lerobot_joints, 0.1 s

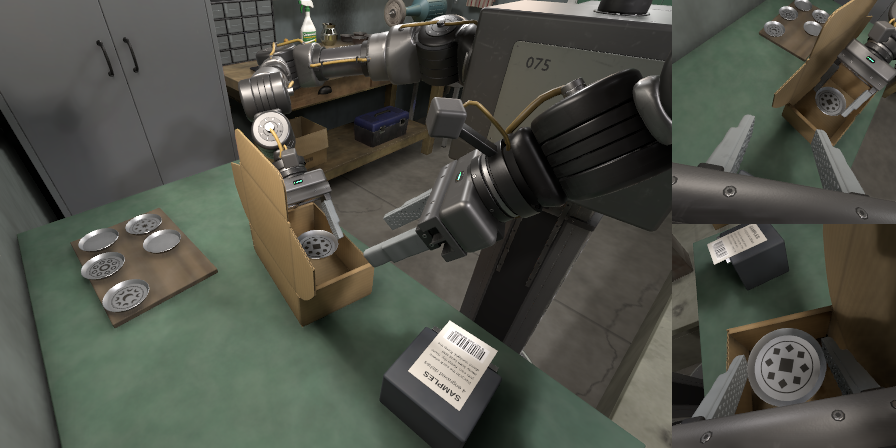R joints 61 69 -65 124 -49 9 -112, 448 -238 967, 19 72 -67, 97 -25 0, 76. L joints 91 19 -68 114 -68 -10 -67, 503 -53 1119, 25 -67 -70, -94 -35 0, 60. Torso joints 734. Base. Camera 759 115 1371, -56 -55 -61, -70 71 0
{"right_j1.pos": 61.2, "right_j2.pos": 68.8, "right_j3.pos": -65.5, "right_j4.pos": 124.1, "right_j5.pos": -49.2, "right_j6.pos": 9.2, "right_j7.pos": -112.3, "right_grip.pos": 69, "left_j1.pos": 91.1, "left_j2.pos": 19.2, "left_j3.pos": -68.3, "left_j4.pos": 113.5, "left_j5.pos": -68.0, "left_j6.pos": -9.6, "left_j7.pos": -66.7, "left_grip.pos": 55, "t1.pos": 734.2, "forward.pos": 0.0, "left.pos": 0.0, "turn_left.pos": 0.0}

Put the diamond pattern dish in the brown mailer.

{"right_j1.pos": 58.6, "right_j2.pos": 68.5, "right_j3.pos": -66.4, "right_j4.pos": 122.7, "right_j5.pos": -47.4, "right_j6.pos": 8.2, "right_j7.pos": -115.2, "right_grip.pos": 64, "left_j1.pos": 91.1, "left_j2.pos": 19.2, "left_j3.pos": -68.3, "left_j4.pos": 113.4, "left_j5.pos": -68.0, "left_j6.pos": -9.6, "left_j7.pos": -66.7, "left_grip.pos": 55, "t1.pos": 734.1, "forward.pos": 0.0, "left.pos": 0.0, "turn_left.pos": 0.0}
